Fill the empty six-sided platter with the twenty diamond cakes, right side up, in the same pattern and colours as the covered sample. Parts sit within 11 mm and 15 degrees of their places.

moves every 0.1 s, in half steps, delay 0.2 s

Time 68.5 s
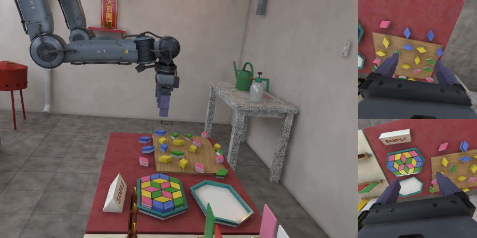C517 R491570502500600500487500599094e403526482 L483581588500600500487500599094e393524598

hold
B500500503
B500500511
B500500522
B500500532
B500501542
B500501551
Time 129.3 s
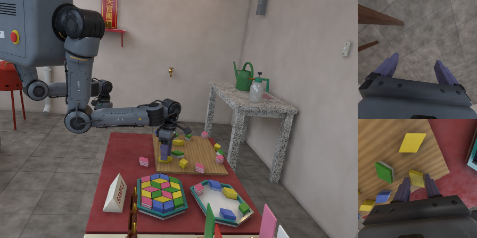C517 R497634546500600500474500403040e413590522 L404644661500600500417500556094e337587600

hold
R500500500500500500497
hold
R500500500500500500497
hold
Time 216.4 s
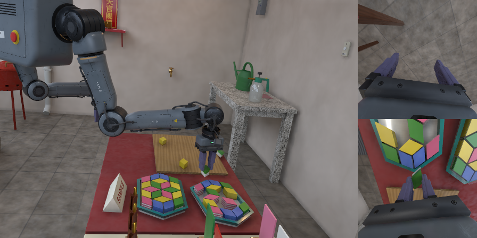C517 R537625508500600500406500465026e447587512 L403644661500600500417500556094e337587600

R528498403499504498500
R526498407499504498500
R523502415500504500500
R520504431500504500500
R514506452
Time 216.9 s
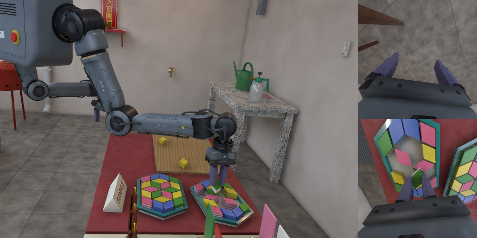C517 R544625484500600501405500468026e457582504 L404644661500600500417500556094e337587600

R508508469
R504508483
hold
hold
hold
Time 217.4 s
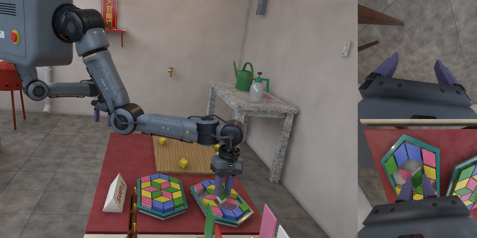C517 R547627471500600501405500470026e462579499 L403644661500600500417500556094e337587600

hold
R497502500499502498500
R497504500
R496504501498500501500
R497506500498500501500
R499516498
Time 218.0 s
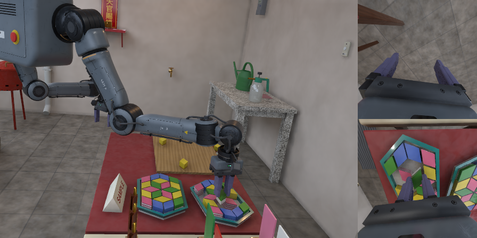C517 R547628471500600500404500471026e461579499 L403644661500600500417500556094e337587600

R499526498
R497524500
R500518500
R500510500
hold
